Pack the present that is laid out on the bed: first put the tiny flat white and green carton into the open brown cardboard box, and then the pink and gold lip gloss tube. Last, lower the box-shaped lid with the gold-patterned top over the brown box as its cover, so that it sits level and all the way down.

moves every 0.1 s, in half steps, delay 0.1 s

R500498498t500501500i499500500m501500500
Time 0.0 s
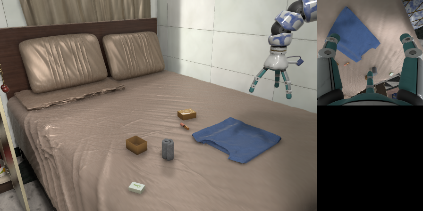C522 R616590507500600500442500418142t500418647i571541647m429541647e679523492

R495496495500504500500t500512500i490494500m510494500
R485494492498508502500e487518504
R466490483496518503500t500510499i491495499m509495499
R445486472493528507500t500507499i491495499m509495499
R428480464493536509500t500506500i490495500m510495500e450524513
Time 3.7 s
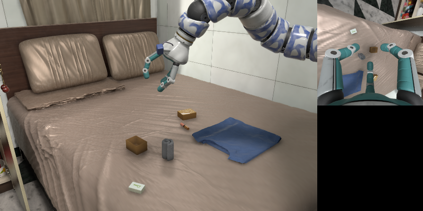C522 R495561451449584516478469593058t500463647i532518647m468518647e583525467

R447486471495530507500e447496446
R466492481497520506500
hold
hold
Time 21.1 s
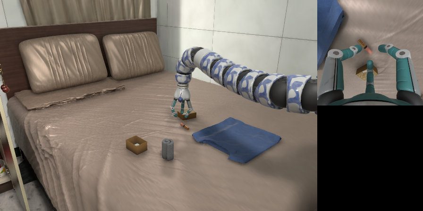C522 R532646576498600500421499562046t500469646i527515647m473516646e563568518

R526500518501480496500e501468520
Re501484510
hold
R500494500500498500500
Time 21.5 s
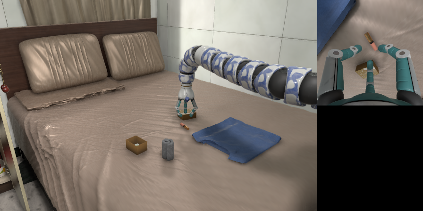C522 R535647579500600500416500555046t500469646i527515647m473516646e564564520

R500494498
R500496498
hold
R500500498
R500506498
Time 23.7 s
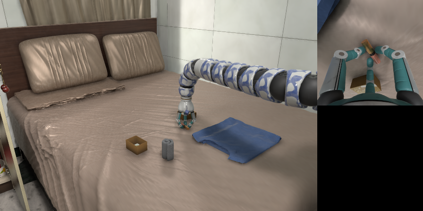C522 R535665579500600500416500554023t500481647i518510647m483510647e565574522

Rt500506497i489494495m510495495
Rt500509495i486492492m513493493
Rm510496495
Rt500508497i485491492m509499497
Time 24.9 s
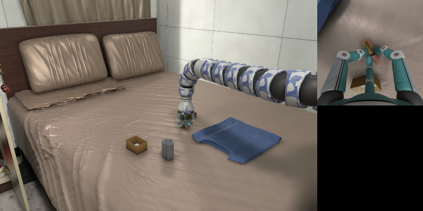C522 R535665579500600500416500554014t500487644i518510646m489505643e565574522

R488452486503498504500
R477432477505496509500t500505498i485492493m507497497
R465422463506494513500
R456424456508492515500
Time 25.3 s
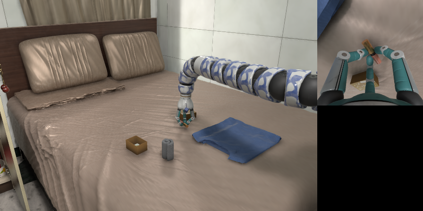C522 R532658577497600502415497553013t500487644i518510647m490504643e563568517

R446430448508490517500e481438431
R434440437509490519500i485490492m506502498
R429452428509490519500
R430466432508490517500i486489492m506504498
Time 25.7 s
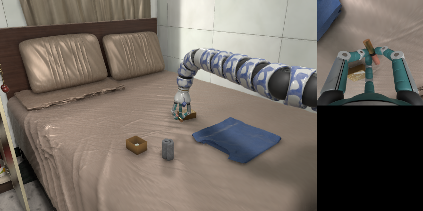C522 R524647569487599506414486548011t500488644i517511647m491501642e560558505

R441474444506492513500
R454482453505494511500
R461484460505494509500
R461484462507494511500i487488492m506505499e494476469
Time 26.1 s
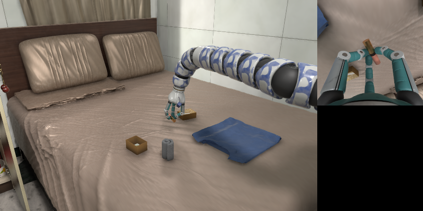C522 R514643561479597509413477544011t500488644i517510647m491502642e558555496

R452484455505494509500e488468468
R435482441501492508500e477482459
R421480427499490506500e462508451
R406478419494488501500e448512455
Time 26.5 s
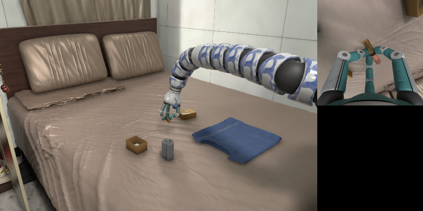C522 R505641553474596510413472540012t500488644i518510647m491502642e555552490

R397480409487488494500
R393482407481488489500
R397480411480488487500i484492493m505500498
R406476419479488489500
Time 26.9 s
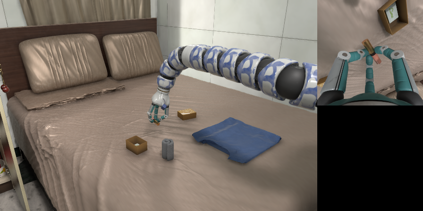C522 R489638540476597502410477536012t500488644i518509647m492503642e544552487

R417474426481488489500
R428472438483490492500
R441476446485492492500i486490492
R455482458487494494500
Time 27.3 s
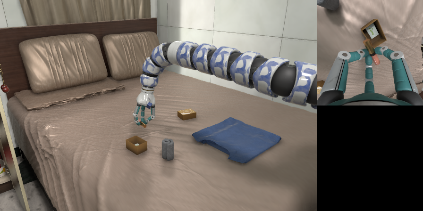C522 R476634528483598491406486532011t500488644i517511647m491501642e535550490

R475490472
R488494484i487489492m506503498
R497496494
Re501514504
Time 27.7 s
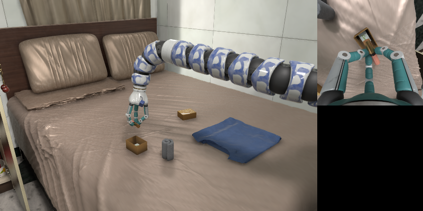C522 R471633524485598486405490531011t500488644i517510647m491501642e533551493

hold
hold
R500496498
R500500498i487488492m506504498e499506504
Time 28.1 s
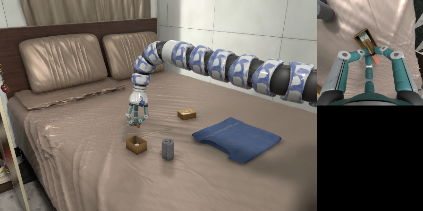C522 R471633524485598486405490531011t500488644i517510647m491501642e534553493

R500514498e499518504
R500534498e499536504
R500550498e499552504
R500556498e500560502
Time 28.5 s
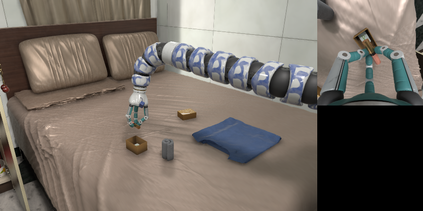C522 R471636524485598486405490531011t500488644i518510647m492502642e533557493

R502552498
R503540496e500544500
Re500530500
hold
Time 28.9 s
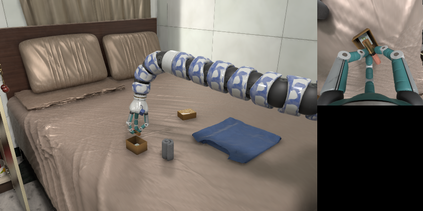C522 R471644524485598486405490531011t500488644i518510647m492502642e533564493

R500500498
hold
Rm505504499
hold
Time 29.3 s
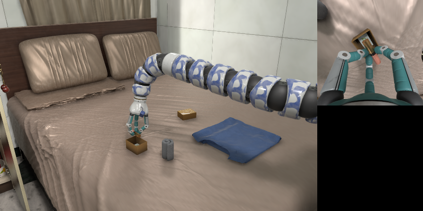C522 R471645524485598486405490531011t500488644i518510647m492502642e534565493

hold
R502502498500498500500
R502508498
R502522498500496500500
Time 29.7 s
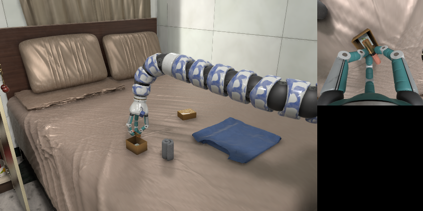C522 R471646524485598486405490531011t500488644i518510647m492502642e534566493

R502532498500494500500
R502540498
R504540499
R503532496
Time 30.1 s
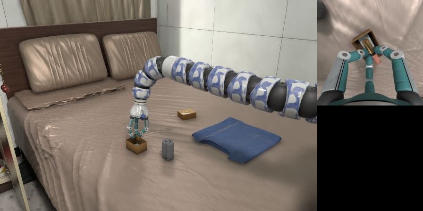C522 R472652524486598485404490528011t500488644i518510647m492502642e534570494

R501522496i488490493m503502499
R500512498t500501500i495495498m502502500
Rt500499500i501500500m499500500
Rt500497500i502501500m498502500
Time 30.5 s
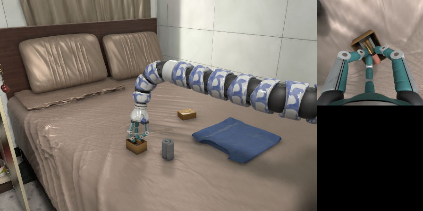C522 R472655524486598485404490528012t500488644i519510648m491502642e534572495

Rt500495500i503502499m496503500
R502498498t500491501i504503499m491507503
Rt500492502i503502499m491508504
Rt500494502i500501500m492507504
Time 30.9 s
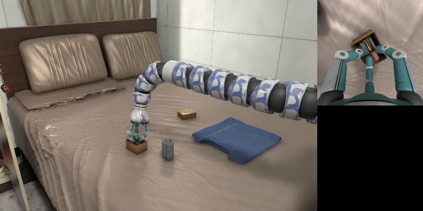C522 R472655524485598485404490528028t500479645i523513647m484508644e534572495

hold
Rt500498501m497502501
hold
hold
R502490498502500500500m499501500
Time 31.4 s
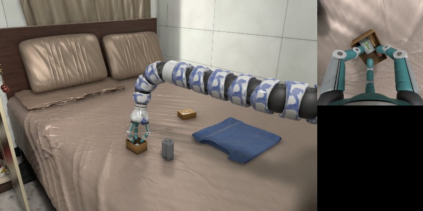C522 R472655524485598485404490528033t500476647i522513647m479512646e534572494

R506480503t500494500i504502500m495503500
R514468514508498503500t500482500i515508500m485509500
R525460526511498506500t500472500i524514500m476514500e516496474
R537458539515498506500t500470500i531518499m469518500
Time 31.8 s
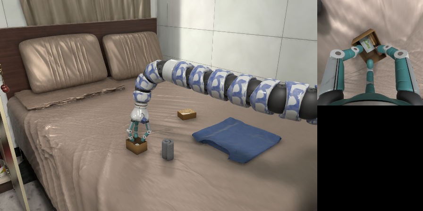C522 R473652525484598487404488527055t500464647i530517647m470517647e535571492

R553460558521498507500t500470499i527516499m472516500
R565462573527498510500t500483499
R579466589533498512500t500490499m492505499
R587470601537498513500
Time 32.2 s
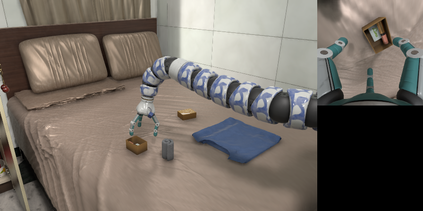C522 R481646535480598498405481525123t500431647i560535647m439535647e543577489

R593472607539498513500t500498500e592558506
R594476608539498513500e593550511
R582476598535498513500
R571480584529498510500
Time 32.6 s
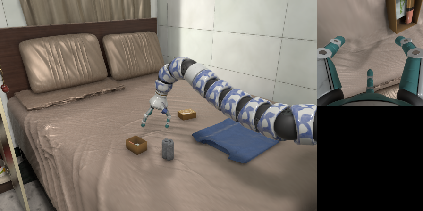C522 R495642552472595517407469519127t500429646i561536646m438536647e558586490

R561484571523500507500e571536528
R561488569522500505500e573542540
R570490582520498501500e572538552
R580490598518498498500e563524557
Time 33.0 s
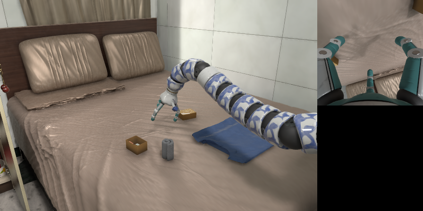C522 R505639565468590529408463514127t500429646i561536646m438536647e569591495

R590494609517498494500e550512561
R592492613515498492500e538502562
R593494616513498490500e532496561
R593496616512498489500
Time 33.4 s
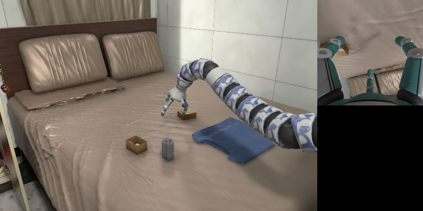C522 R519639583471589536407466509127t500429646i561536646m438536647e577592505

R594500614512498489500
R589506607512498489500
R582508596512498489500
R566508578512498489500
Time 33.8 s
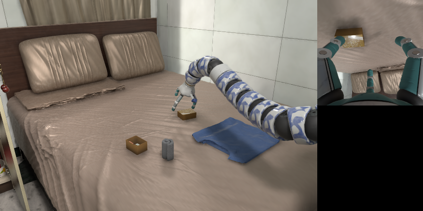C522 R533639601476588541405471506127t500429646i561536646m438536647e581591515

R545506555509498491500
R528504532
hold
R505498505
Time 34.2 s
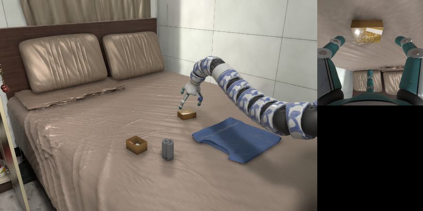C522 R541641610479587545403475504127t500429646i561536646m438536647e583592519

hold
R500498498502500500500
hold
hold
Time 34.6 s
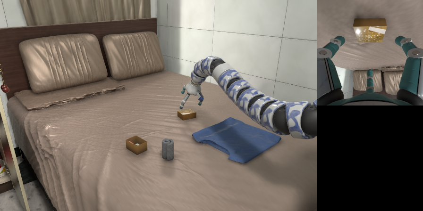C522 R541641611479587545403475504127t500429646i561536646m438536647e583592519

R498504502
R495512507
R492528515
R489542523
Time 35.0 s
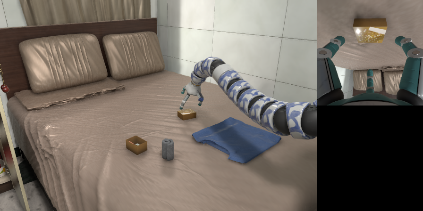C522 R541642612479587545403475504127t500429646i561536646m438536647e582593520

R488554529
R488558531
R487552524
R489538521
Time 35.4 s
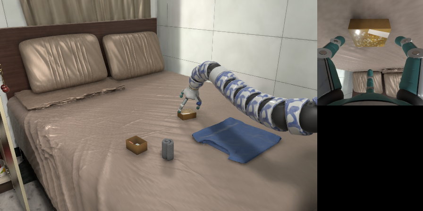C522 R539651616480587545403475504127t500429646i561536646m438536647e579593523

R494528515
R495520509t500507500i494496500m505497500
R497510506t500513500i489493500m511494500
R500506502i489494500m511494500
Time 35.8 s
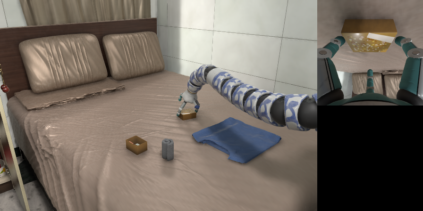C522 R537656619479587545403475504119t500433647i558534646m441534647e577593525

Rt500507500i489494500m510494500
Rt500493500i500500501m511494500
Rt500496501i496496501m503498501
Rt500503501i492493500m505497500
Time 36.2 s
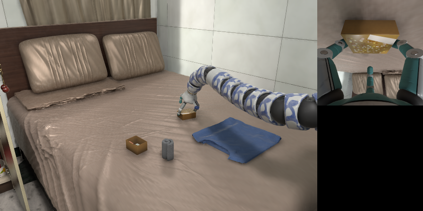C522 R537657619479587546403475504102t500436647i551531647m454527647e578593525

R500498498t500515500i481488498m513492498
Rt500515500m514492498
R500492498t500517499i482486498m513493498
R500484498i486483498m507496499
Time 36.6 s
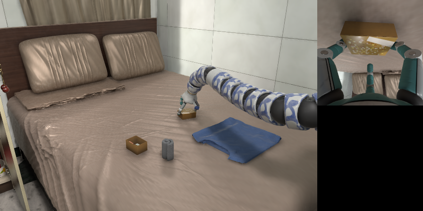C522 R537657619479587545403475504087t500439647i543531646m466520645e578593525

R497468494500496500500i487481498e500486500
R492450485502490500500t500514500i488480498m501499500e503486492
R483430474502480502500
R475414460504468503500
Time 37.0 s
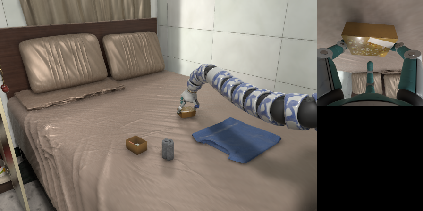C522 R537652618478587545403475501082t500440646i543532646m471517645e578592524

R467414447504458503500i489479498
R458424434504452503500
R448440420504450503500
R442460409503448504500
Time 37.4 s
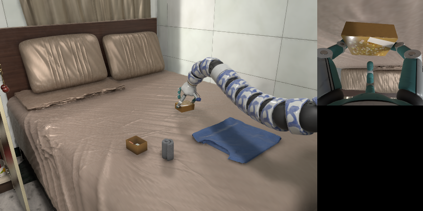C522 R531639610468585541406474480083t500440646i544531647m471517645e584594523

R437476401503448504500
R435484398503448504500
R431488396501448504500
R433488398501448504500i489479497
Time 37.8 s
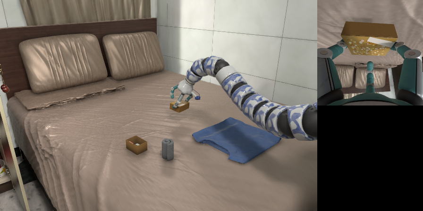C522 R520636593455584531417473451083t500440646i544531647m471517645e589600521

R433488396501448504500
R435492396501448504500
R431492396503448504500
R431494398503448506500
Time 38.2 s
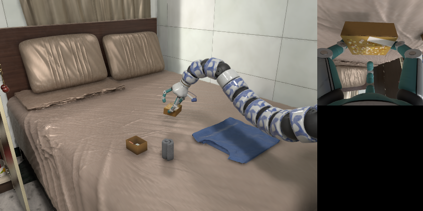C522 R510635579447583521431473432083t500440646i546530646m471517645e589603520

R433498398503450504500
R433500398503450504500
R433500398503450504500
R433502398503448504500
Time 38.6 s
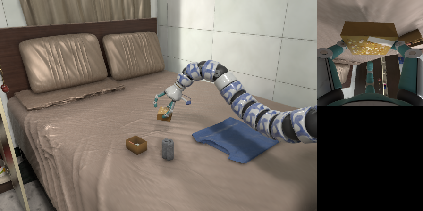C522 R499635562442581507453474416083t500440646i546530646m471517645e585606518

R433502400503448504500
R431504398503448504500
R431504398503450504500
R431508398503450504500
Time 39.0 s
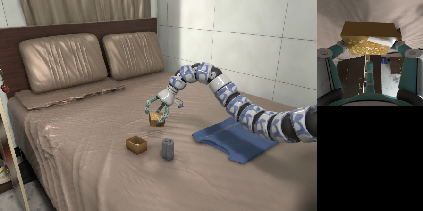C522 R488636546440580492479475406083t500440646i546530646m471517645e577607515

R435510400504450503500
R435514400502450502500
R440514407504452503500
R446512418503454504500
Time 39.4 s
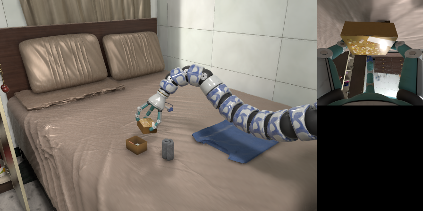C522 R478638530443579477506476403083t500440646i546530646m471517645e567606511

R460510438503460504500
R473508458502468502500
R485504476502478502500
hold
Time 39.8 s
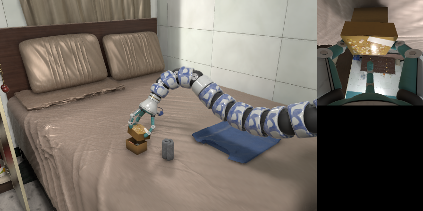C522 R471640520448578466527478406083t500440646i546530646m471517645e561603510

hold
hold
hold
R503506496504498497500
R504512497507494495500
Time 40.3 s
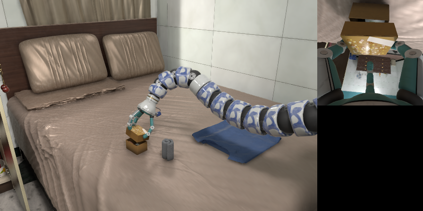C522 R471640519449578465531478407083t500440646i546530646m471517645e560603510

R503520496
R498522498
R490518499
R484512498
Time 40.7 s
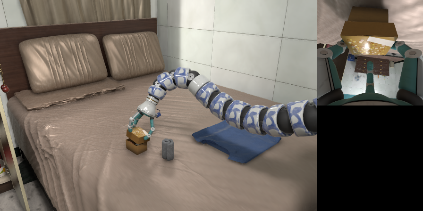C522 R471643519451580465533480408083t500440646i546530646m471517645e559603509

R484504498502500500500
R486502498
R486504500503500490500
R484510500502500482500e448442485
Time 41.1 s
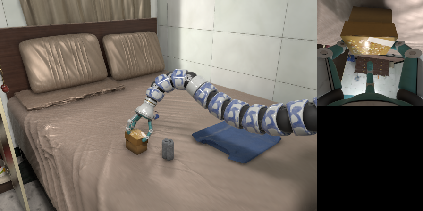C522 R469645519452581466533480408083t500440646i546530646m471517645e556601508

R484516498503500476500e432424477
R487522494503500476500e435426475
R495524495503500480500e455448486
R501528494504500486500e471478488
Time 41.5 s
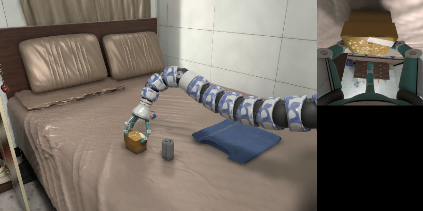C522 R466648519462586466530477407084t500440646i547530646m471517645e547590505

R504532497
R506530497
R506526499
R504518497
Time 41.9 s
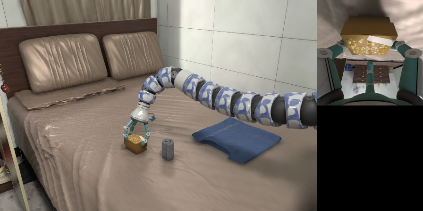C522 R467653519465588467530477407084t500439646i546529646m471517645e546591504

R503510496
R503506496
hold
hold
Rt500507500i493492500
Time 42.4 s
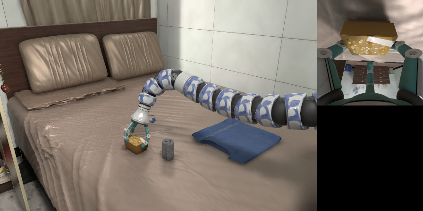C522 R467655519466588468530477407083t500439646i546529646m471517645e546592504

Rt500499500i500499500
Rt500498500i502501500m498501500
Rt500496500i504501500m496502500
Rt500492500i510503500m485509501
Rt500490500i512504500m476514502
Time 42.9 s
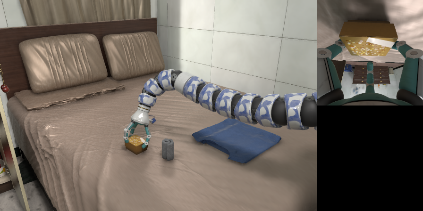C522 R467655519466588467529477407101t500431646i553532646m462522646e546592504

Rt500497500i506501500m479512501
Rt500505500
Rt500507501m495503500
hold
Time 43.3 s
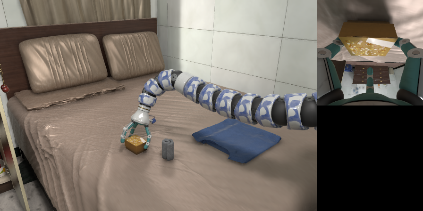C522 R467655519466588467529477407114t500434647i557533646m444532647e546592504

Rt500502500
hold
R500494498t500494500i505503501m494504500
R500486498
R504470501i504502500
R509450507
